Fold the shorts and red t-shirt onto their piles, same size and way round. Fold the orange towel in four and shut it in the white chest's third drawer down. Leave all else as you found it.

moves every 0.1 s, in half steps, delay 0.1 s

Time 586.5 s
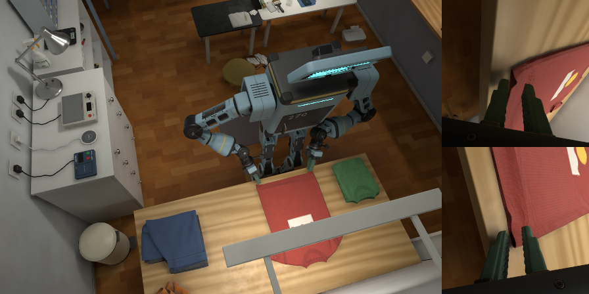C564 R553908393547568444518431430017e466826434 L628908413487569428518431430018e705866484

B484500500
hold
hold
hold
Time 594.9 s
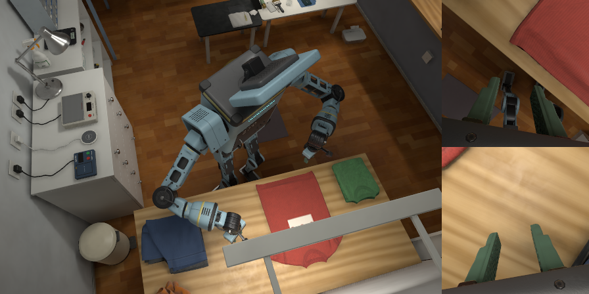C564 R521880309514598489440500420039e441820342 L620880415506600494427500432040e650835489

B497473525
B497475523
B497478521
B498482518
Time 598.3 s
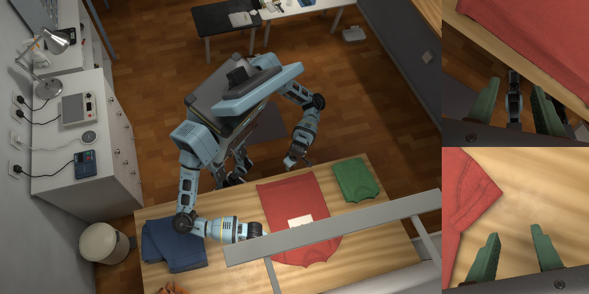C564 R549887297516597480428498431039e464837320 L595887405504600496420501439040e624840477

R581518497492526494500 L455520467503520502500
R579518496492526494500 L455518467502520501500
R578520495494526495500 L456520468502520501500
R577520497494524495500 L458520467502520501500
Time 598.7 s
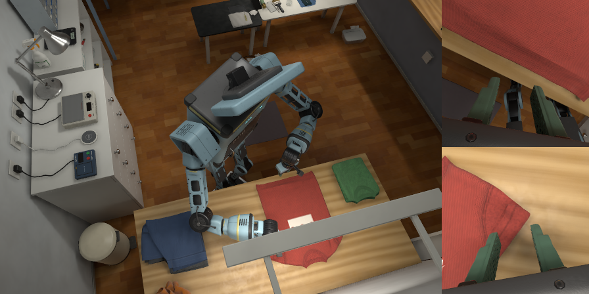C564 R566891296515595471416497446039e482843324 L586891397502600498412501452040e620843467

R574518497492524494500 L461518469502518501500e481502457
R569516496492522494500 L462516470502516501500
R564514497494520495500 L465516473502516501500
R558514497495518496500 L466516476502516501500
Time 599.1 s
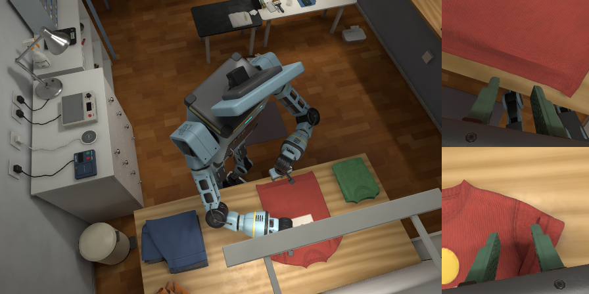C564 R582895295513592464407498462039e499845330 L577895391501600499407501465040e615844458

R552512498495516496500 L470512479502514501500
R541510499495514496500 L478510483502510501500
R524506499 L487506490
hold
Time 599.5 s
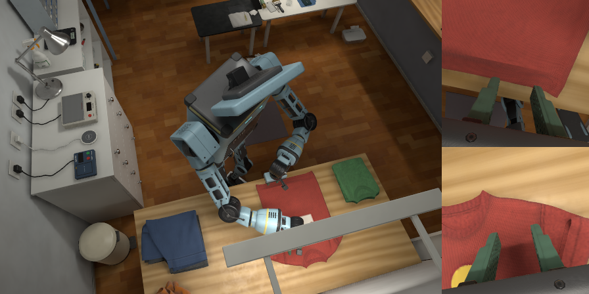C564 R593898294511591459403500474039e513843336 L571898386500600500403500474040e611845452

hold
hold
R501514496 L498512499
R501526488 L498526499
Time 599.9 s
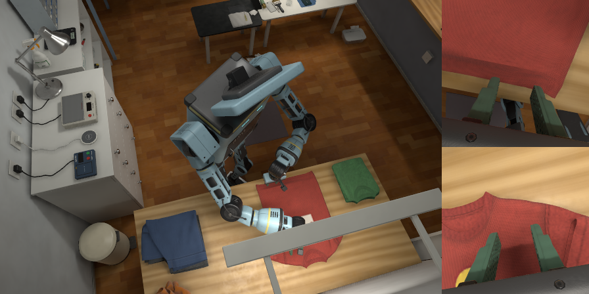C564 R594898294511591459403500475039e514842336 L570898386500600500403500475040e610845451

R501536486 L498538499499502502500
R504538482 L498540499
R502536484 L498538499
R501528486 L496532499
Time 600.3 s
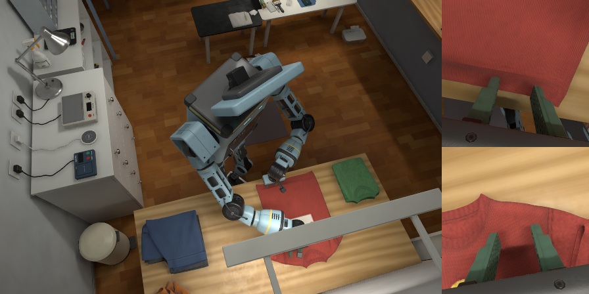C564 R594905291511591459403500475039e517842338 L570905385500600500403500475040e609848452

R501516493 L497518500
R500506497500502500500 L500506500
hold
hold
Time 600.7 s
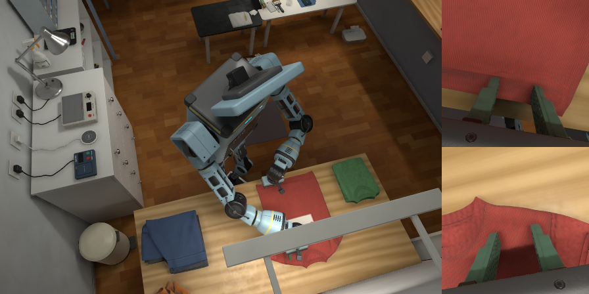C564 R594909289510591459403500475039e519842340 L569909385500600500403499475040e607849453

hold
R500502500 L500502500
R501504498 L500504500
R502506497 L500506500
R502506497 L500506500
